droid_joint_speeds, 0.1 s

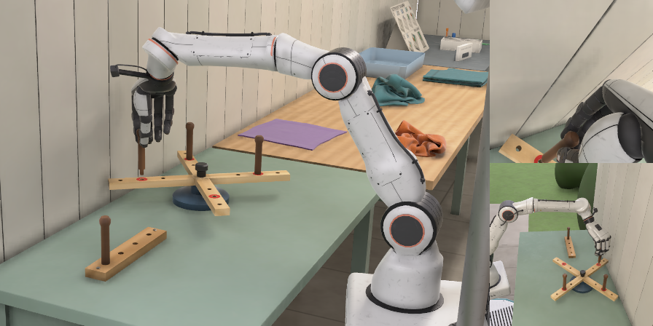R joints 14 25 69 -55 75 41, 723 -267 979, 4 -4 -100, 40 -92 5, 6, tips 23 51 176, 30 83 179, 6 73 176, -18 73 172, -39 76 155. Torso joints 326. Camera 226 1677 1548, 11 -95 -30, -99 -13 4

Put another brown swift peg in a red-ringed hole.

[0.00, 0.00, 0.11, 0.01, -0.12, 0.11, 1.00, 0.000, 0.000, 0.000, 0.000, 0.000, 0.000, 0.000, 0.000, 0.000, 0.000, 0.000, 0.000, 0.000, 0.000, 0.000, 0.000]
